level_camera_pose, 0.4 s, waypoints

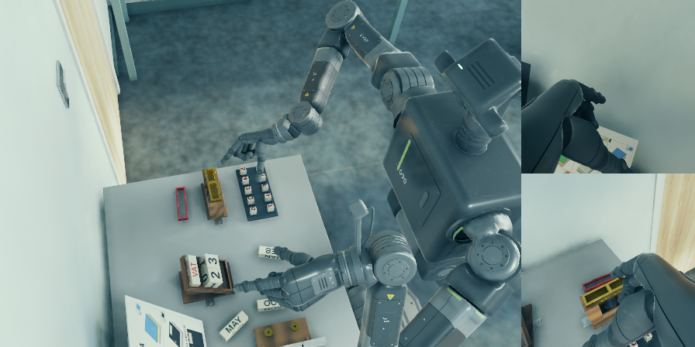R -15 1177 822, -36 71 -60, -86 0 51, 67, tips 15 -9 124, 15 102 125, 6 43 74, -10 40 66, -22 39 59. L 27 847 379, -73 55 40, 61 27 75, 69, tips 15 10 124, 15 -103 124, 6 -44 74, -10 -40 66, -21 -39 60. Base. Camera 1354, 3 82 56, 100 -3 0
R496794455464571440414500551067t500500500i500500500m500500500r500500500l500500500 L507712345427555540561527575069t500500500i500500500m500500500r500500500l500500500 B500500500

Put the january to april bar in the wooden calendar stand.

R495792458462571441415499553067i500501500r500500499 L510735358448570549581521555069
